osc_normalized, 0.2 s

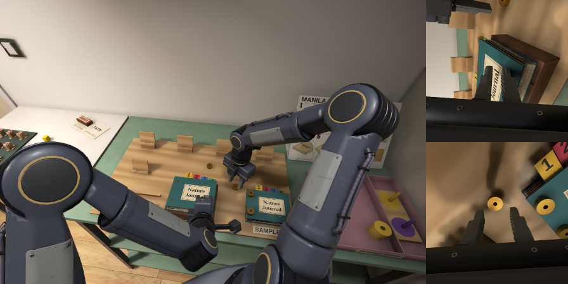R 407 -292 55, -5 7 -100, -94 -34 3, 37. L 352 -147 107, 72 -37 -58, -52 26 -81, 12. Base. Camera 46 -35 713, 64 -29 -71, -41 -91 0

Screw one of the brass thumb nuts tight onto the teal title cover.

[0.006, -0.009, -0.010, -0.042, -0.035, 0.239, 0.33, 0.001, 0.000, -0.008, 0.000, 0.000, 0.000, 0.77, 0.000, 0.000, 0.000]
